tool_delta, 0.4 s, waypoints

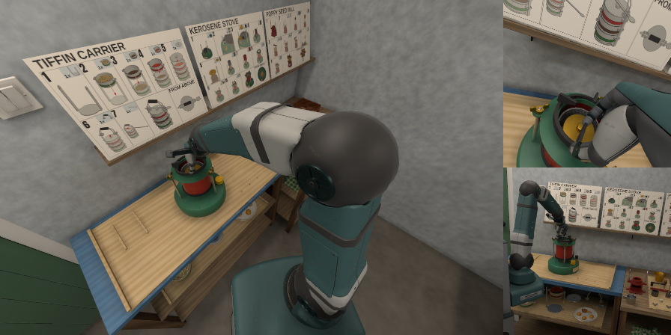R -226 497 442, -25 96 -14, -35 4 94, 18, tips 14 24 124, 15 69 125, 7 45 62. Base. Camera 773, 0 75 66, 100 0 0

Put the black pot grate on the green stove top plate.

R497498505496500497485t502522494i504478493m500500500 B500500500
